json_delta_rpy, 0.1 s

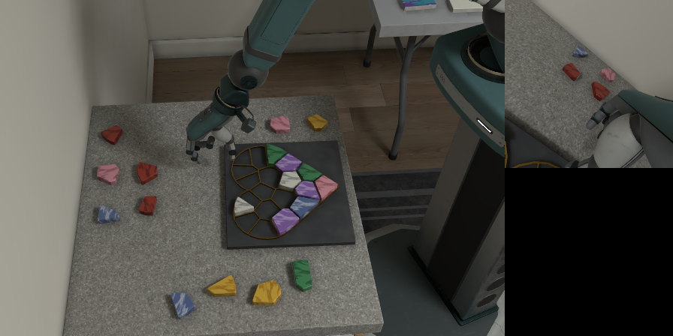R 565 -174 58, -17 11 -98, 89 -40 -20, 35, tips 15 12 124, 16 81 125, 6 44 74. Base. Camera 830 651 1063, -25 -59 -77, -92 39 0

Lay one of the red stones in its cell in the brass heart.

{"arm": {"position": {"x": 25.7, "y": -11.2, "z": -3.4}, "rotation": {"roll": -0.5, "pitch": -2.3, "yaw": -0.9}}}
